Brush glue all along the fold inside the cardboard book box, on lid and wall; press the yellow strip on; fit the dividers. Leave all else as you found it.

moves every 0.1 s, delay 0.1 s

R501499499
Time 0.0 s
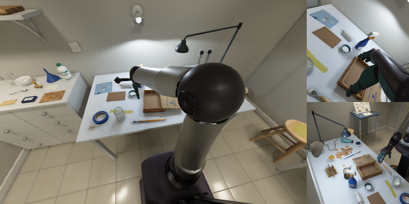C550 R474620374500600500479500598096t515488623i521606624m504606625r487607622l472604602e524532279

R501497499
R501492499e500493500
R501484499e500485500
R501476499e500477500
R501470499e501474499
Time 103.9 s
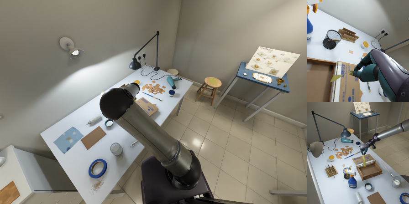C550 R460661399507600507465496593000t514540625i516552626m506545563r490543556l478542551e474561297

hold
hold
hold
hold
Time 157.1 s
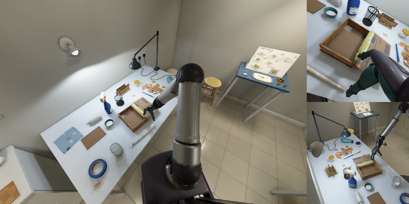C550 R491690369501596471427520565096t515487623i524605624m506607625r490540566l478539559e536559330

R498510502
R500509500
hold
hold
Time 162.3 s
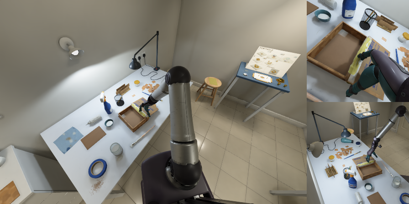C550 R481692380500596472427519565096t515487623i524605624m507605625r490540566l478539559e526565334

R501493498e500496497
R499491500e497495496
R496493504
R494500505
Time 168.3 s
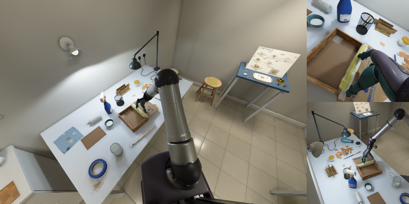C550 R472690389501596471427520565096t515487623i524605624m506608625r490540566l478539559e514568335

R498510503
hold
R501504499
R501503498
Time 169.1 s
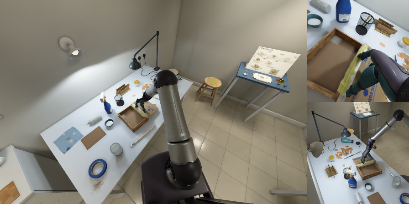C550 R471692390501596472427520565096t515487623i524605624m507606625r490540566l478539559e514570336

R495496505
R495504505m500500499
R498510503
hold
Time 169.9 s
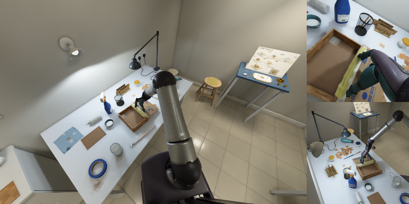C550 R469692392500596472427519565096t515487623i524605624m507605625r490540566l478539559e513572337

R501491498
R501490498m500502500
Rm500501500
Rm500500499
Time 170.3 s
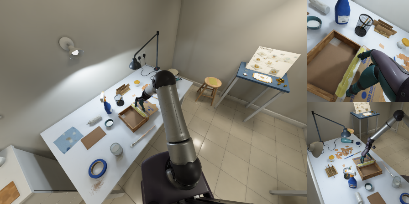C550 R469690392501596471427520565096t515487623i524605624m507607626r490540566l478539559e513570335

Rm500499500
hold
hold
R497500502
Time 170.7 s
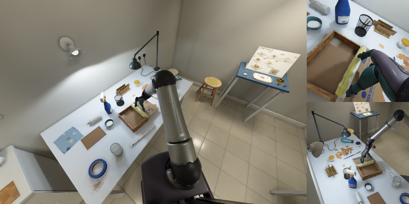C550 R469690392501596471427520565096t515487623i524605624m506606626r490540566l478539559e512570335

R493502505
R493507504
R497510502
R500508500
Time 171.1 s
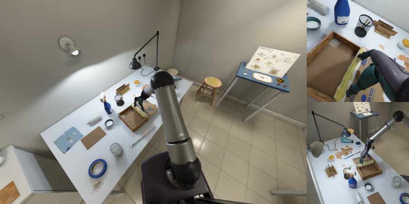C550 R467692393501596471427520565096t515487623i524605624m507606625r490540566l478539559e511572336

hold
hold
hold
R501496498m499502500
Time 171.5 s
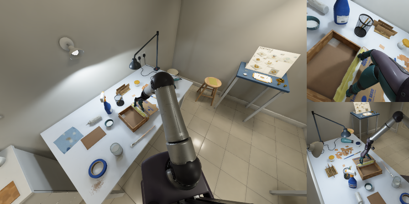C550 R467692394500596472427519565096t515487623i524605624m507605625r490540566l478539559e511573337

R500491499m499503500
R496491502
R493495504
R494504504m500499500e497508504
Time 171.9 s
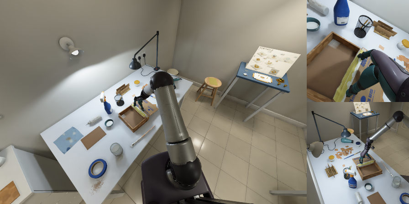C550 R466690394501596471427520565096t515487623i524605624m506607625r490540566l478539559e510572336

R497510502
hold
R501504499
Rm500501500
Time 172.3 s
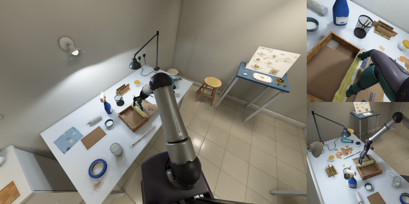C550 R465692395501596472427520565096t515487623i524605624m506605625r490540566l478539559e509574337

R501502498
R501496498m500502500
R500491499
R497491503
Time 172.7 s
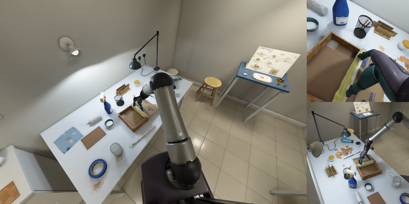C550 R465692395501596472427520565096t515487623i524605624m507606625r490540566l478539559e510574337

R494495506
R495504506m500499500
R497510503
hold
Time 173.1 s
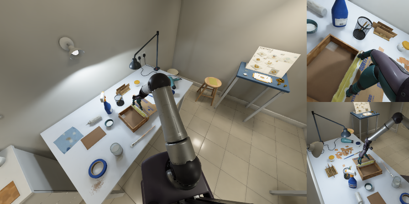C550 R463692397501596471427520565096t515487623i524605624m507606625r490540566l478539559e507575337

R501504500
hold
R501502498m499501501
R501496498m499502501
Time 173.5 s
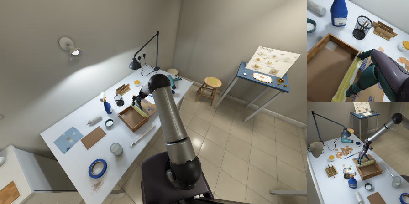C550 R463692398500596472427519565096t515487623i524605624m507605625r490540566l478539559e507576338

R500491499
R497491503
R494495506
R495504506m500499500
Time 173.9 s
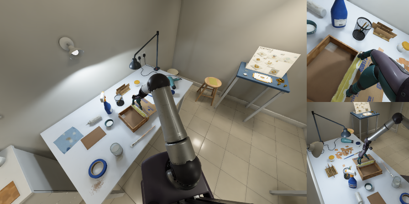C550 R462690398501596471427520565096t515487623i524605624m506607626r490540566l478539559e506575337

R498510504
R500508501
hold
Rm500501500
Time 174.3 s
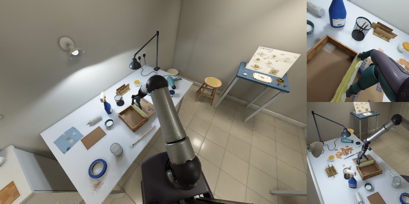C550 R461692400501596472427520565096t515487623i524605624m506605625r490540566l478539559e505578338

R501502498
R501496498m500502500e495499497
R501491498e494496495
R501490498e495495495
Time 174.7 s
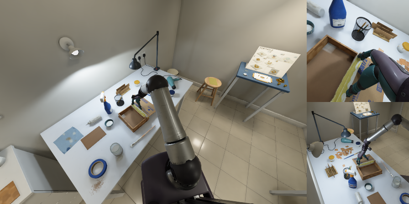C550 R461691400501596472427520565096t515487623i524605624m506606625r490540566l478539559e505577337

hold
hold
hold
Rm500499500
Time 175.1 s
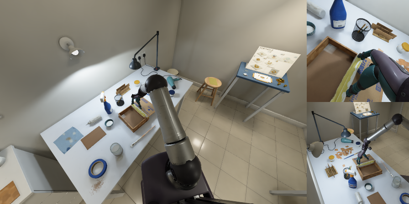C550 R461690399501596471427520565096t515487623i524605624m506607625r490540566l478539559e504576336

hold
R501498493503500498500
R502498481507500493500
R502499470510500490500
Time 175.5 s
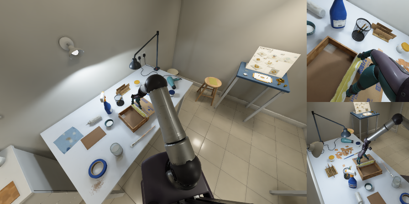C550 R461689397503597474427520566096t515487623i524605624m506606625r490540566l478539559e503573334

R503503466512500489500
R503509473510500491500
R503515484
R502515494
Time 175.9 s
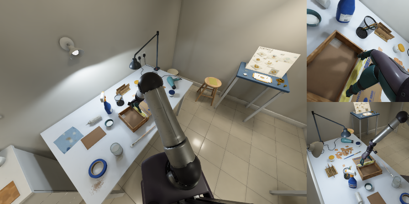C550 R462692389514598485430520568096t515487623i524605624m506606625r490540566l479539559e497568328

R502511499
hold
Rm500502500
R502503498499500499500
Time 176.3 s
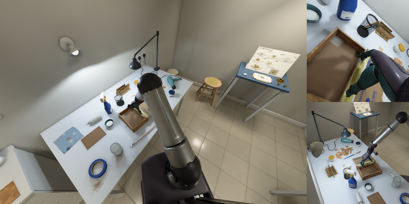C550 R462694389514598487430519568096t515487623i524605624m507604625r490540566l478539559e498569329

hold
R502498498m499503501
R502489498m499504501
R503486497
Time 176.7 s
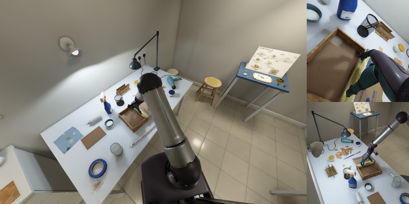C550 R462693388515598487430520568096t515487623i524605624m506607626r490540566l478539559e497568327

R506489494e504491495
R507500492m500499500
R506510495m500498500
R503514498
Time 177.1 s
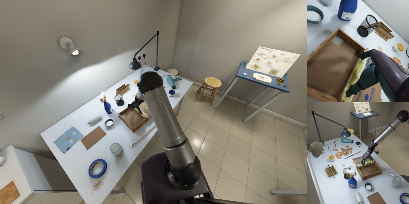C550 R464691387515598486430520568096t515487623i524605624m506608626r490540566l479539559e498566326

hold
hold
R502504498
Rm501501500
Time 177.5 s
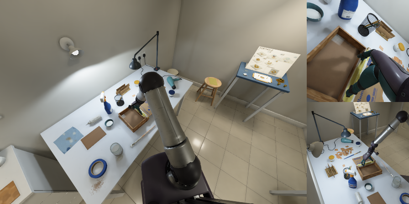C550 R464694387514598487430519568096t515487623i524605624m506605625r490540566l478539559e499567328

Rm501502500
R502498498
R502490497
R503486496m500502500
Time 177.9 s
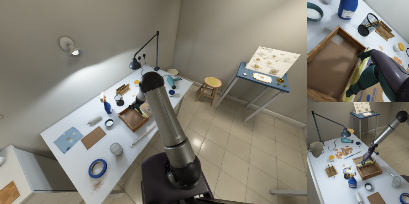C550 R464693387514598486430520568096t515487623i524605624m507607625r490540566l478539559e499567328

R506489493
R508500493m499500500
R506511495m500499500
R503514497m500499500
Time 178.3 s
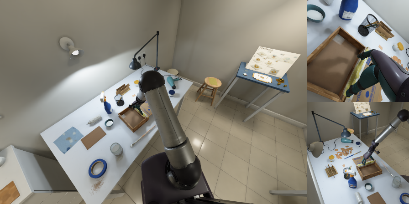C550 R466691385515598486430520568096t515487623i524605624m506607625r490540566l478539559e500565326

R501510499
hold
hold
hold
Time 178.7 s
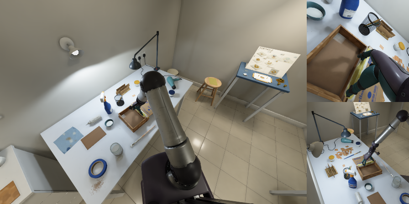C550 R465694385514598487430519568096t515487623i524605624m507605625r490540566l479539559e500566328

Rm500502501
R502498498
R502489498e498494494
R504486496m499503500
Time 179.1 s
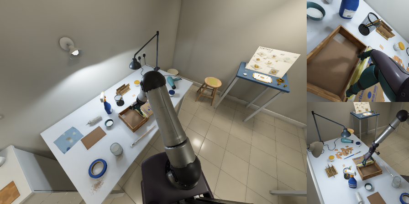C550 R466694385514598487430519568096t515487623i524605624m507606626r490540566l478539559e501566328

R507489494m499501500
R508500492m500499500
R506511495
R503515497
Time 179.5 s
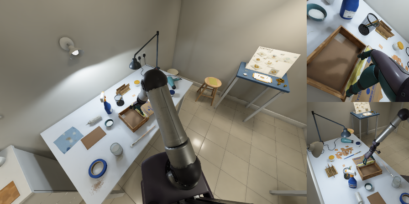C550 R468692383515598486430520568096t515487623i524605624m506607626r490540566l478539559e502564327

hold
Rm500501500
hold
hold
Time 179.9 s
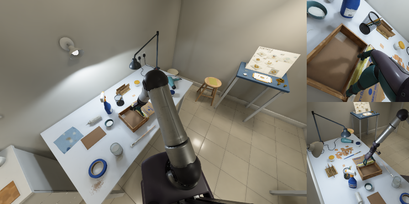C550 R467694384514598487430519568096t515487623i524605624m507605625r490540566l478539559e503565328

Rm500503500
R502499498
R502490498
R501485499m499503500
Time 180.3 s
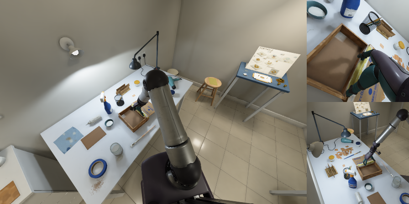C550 R468693383514598486430520568096t515487623i524605624m507607625r490540566l478539559e503564328

hold
Rm500499500
hold
hold
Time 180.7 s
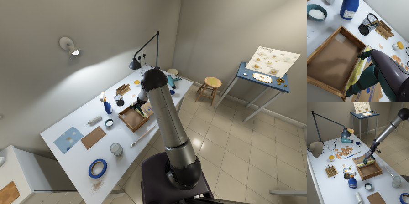C550 R468690383515598486430520568096t515487623i524605624m506607625r490540566l479539559e502563326

R490498510
R479498521
R472500528e474522504
R473504527
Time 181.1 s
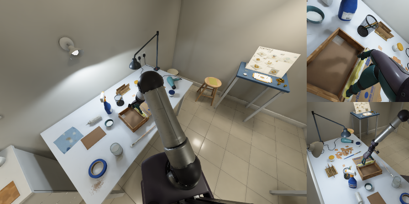C550 R463690387515598486430521568096t515487623i524605624m506607625r490540566l478539559e498565326

R482510519
R491515509
R498512502
R501506500
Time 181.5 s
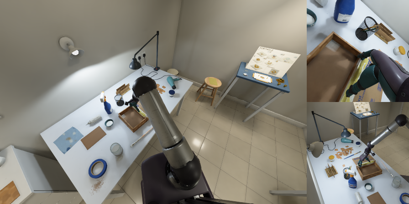C550 R457694394515598486430521568096t515487623i524605624m506606625r490540566l478539559e492572327

hold
hold
hold
R502502498m499502500
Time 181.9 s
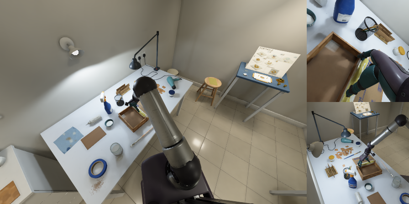C550 R457694394514598487430519568096t515487623i524605624m507605625r490540566l478539559e492573329

R502494498
R503487497m499503501
R505487495
R508493492m501500500
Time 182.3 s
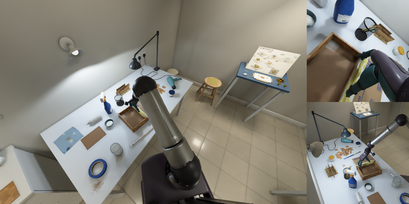C550 R457691393515598486430520568096t515487623i524605624m506608626r490540566l478539559e492571327

R507505493m500499500
R505513496
R502513499
R501507500
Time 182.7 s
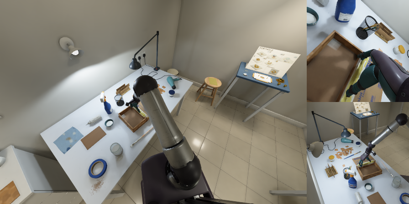C550 R459694392515598486430520568096t515487623i524605624m506606625r490540566l478539559e493571328

Rm500501500
hold
hold
R502502498m500503500
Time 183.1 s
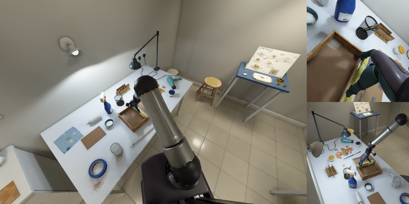C550 R458694393514598487430519568096t515487623i524605624m507605625r490540566l478539559e494571328

R502494498e500497498
R503487497
R505487495
R507493493m500499500
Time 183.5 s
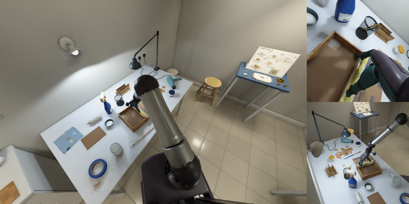C550 R459692392515598486430520568096t515487623i524605624m507607625r490540566l478539559e494570327

R507506493
R504513496
R502512499
hold
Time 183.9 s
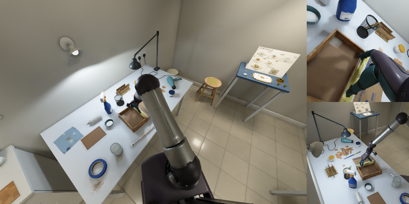C550 R461694390515598486430521568096t515487623i524605624m507606625r490540566l478539559e495569327

hold
R502503498m499502500
hold
R502502498
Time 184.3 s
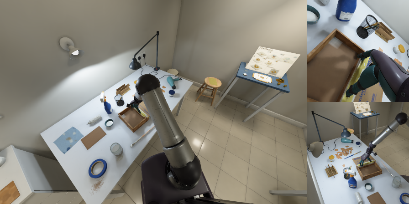C550 R460694391514598487430519568096t515487623i524605624m507605625r490540566l478539559e495570328

R502494499m499503501
R504486497
R511485490
R519489481m500499500
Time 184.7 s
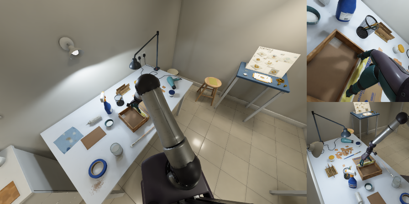C550 R461691389515598486430520568096t515487623i524605624m506608626r490540566l479539559e496567326

R525497476
R524502476m501499500e525488502
R517510483
R509515491
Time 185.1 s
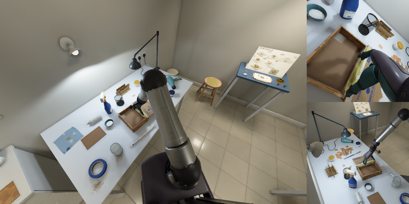C550 R468691383515598486430520568096t515487623i524605624m506607626r490540566l478539559e501563326

R503514496
hold
Rm500501500
Rm500501500
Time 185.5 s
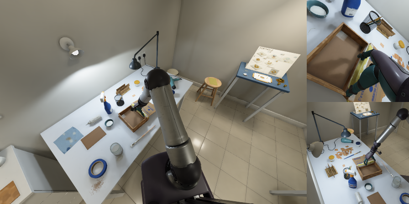C550 R469694382514598487430519568096t515487623i524605624m506605625r490540566l478539559e505564328

hold
R502502498
R502494498m500502501
R502486498
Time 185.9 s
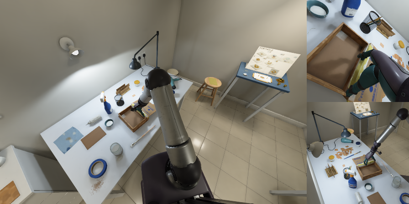C550 R469694382514598487430519568096t515487623i524605624m506606625r490540566l478539559e506564329

R504487496
R507494493m500499500
R507506493
R505514496
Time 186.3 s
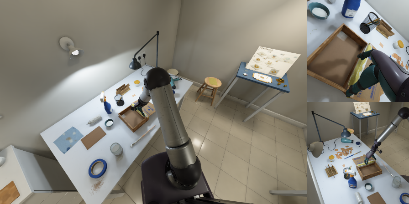C550 R471691380515598486430520568096t515487623i524605624m506607626r490540566l478539559e505561326

R502513498
hold
hold
Rm500502500
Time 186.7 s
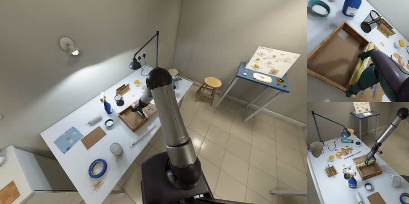C550 R471694380514598487430519568096t515487623i524605624m506605625r490540566l478539559e506563328

hold
R502502498
R502494498m500503500
R502486498
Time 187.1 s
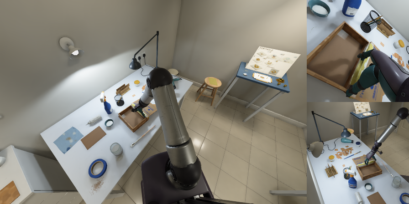C550 R471694380514598487430519568096t515487623i524605624m506606625r490540566l479539559e507563328

R501486499
R501490499m500499500
hold
hold
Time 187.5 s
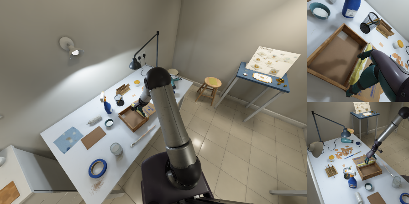C550 R471690380515598486430520568096t515487623i524605624m506607625r490540566l478539559e505561325

R501499499
hold
R503500497
R506501494
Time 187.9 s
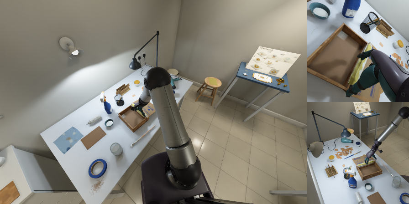C550 R471690379515598486430521568096t515487623i524605624m506606625r490540566l479539559e505561325

R507506493
R506513495
R503515498e509510513
hold
